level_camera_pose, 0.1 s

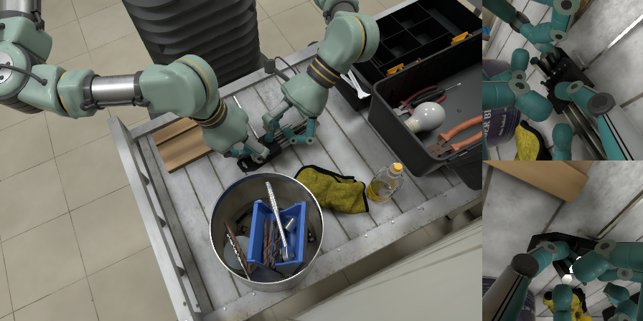R -62 621 319, 29 96 -1, 85 -26 45, 9, tips 0 0 147, 16 9 108, -16 9 108. L -9 607 343, -64 65 -42, -26 34 90, 10, tips 0 -1 146, 16 -10 108, -16 -10 109. Base. Camera 643, -11 90 43, 99 12 0
R485655330529596499585474545009t500500500i500500500m500500500 L498652336436565458474534590010t500500500i500500500m500500500 B500500500

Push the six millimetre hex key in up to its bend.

R482653328524597501581479555013t500507496m500500501 L497655337437566459474532591026t500526510i500499500
